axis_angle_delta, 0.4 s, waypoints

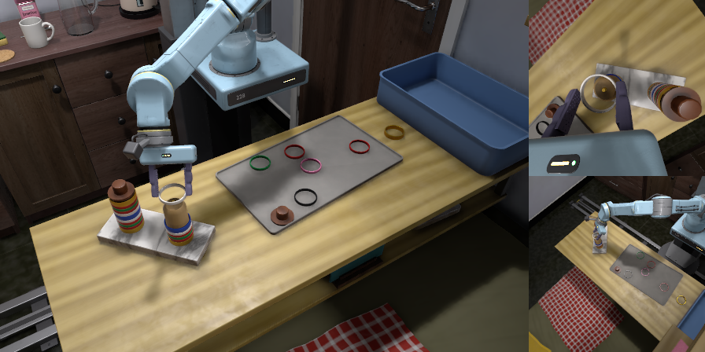R 595 -450 161, 52 -28 -81, -47 -88 0, 54. Base. Camera 1245 -585 775, -64 37 -68, 51 86 -2

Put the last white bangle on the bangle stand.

position: 0.1 -0.3 -1.2; rotation: 0.20 -0.87 -0.44 0.2; gripper: 4.9
base: 0.0 0.0 0.0
